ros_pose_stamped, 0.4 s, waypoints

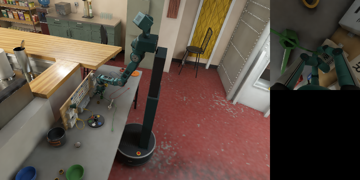R 528 -76 41, 51 1 -86, 86 3 51, 20, tips 0 29 104, 12 7 148, -11 6 146. Base. Camera -126 1289 1269, 12 -78 -61, -97 -21 8
pose: {position: {x: 0.5279, y: -0.0761, z: 0.0406}, orientation: {x: 0.672, y: 0.692, z: 0.186, w: 0.186}}
gripper: {position: 0.0204}
thumb: {thumb_x: 0.0000, thumb_y: 0.0286, thumb_z: 0.1044}
index: {index_x: 0.0125, index_y: 0.0072, index_z: 0.1482}
middle: {middle_x: -0.0108, middle_y: 0.0062, middle_z: 0.1461}
base: {forward: 0.0000, left: 0.0000, turn_left: 0.000}

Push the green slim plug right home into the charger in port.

pose: {position: {x: 0.5323, y: -0.0759, z: 0.0407}, orientation: {x: 0.672, y: 0.692, z: 0.186, w: 0.186}}
gripper: {position: 0.0056}
index: {index_x: -0.0013, index_y: -0.0007, index_z: 0.1397}
middle: {middle_x: 0.0013, middle_y: -0.0007, middle_z: 0.1386}
